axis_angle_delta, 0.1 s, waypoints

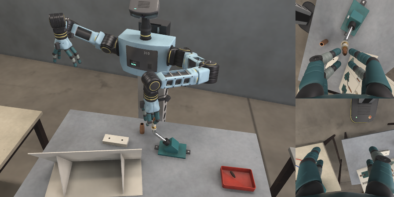R 363 -333 326, 0 0 -100, 0 100 0, 112, tips 19 -66 131, 19 66 131, -19 66 131, -19 -66 131. L 507 199 203, 0 0 -100, 78 62 -1, 17, tips 18 17 131, 19 -17 131, -19 -17 131, -19 16 131. Base. Camera 1244 455 972, -73 -27 -63, -35 94 1

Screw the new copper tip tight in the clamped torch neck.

right position: 0.0 0.0 0.0; thumb: 0.0 0.0 0.0; index: 0.0 0.0 0.0; middle: 0.0 0.0 0.0; ring: 0.0 0.0 0.0
left position: 0.5 0.6 0.0; rotation: 0.00 0.00 1.00 24.2; gripper: 1.8; thumb: 0.0 0.0 0.0; index: 0.0 0.0 0.0; middle: 0.0 0.1 0.0; ring: 0.0 -0.1 0.0
base: 0.0 0.0 0.0
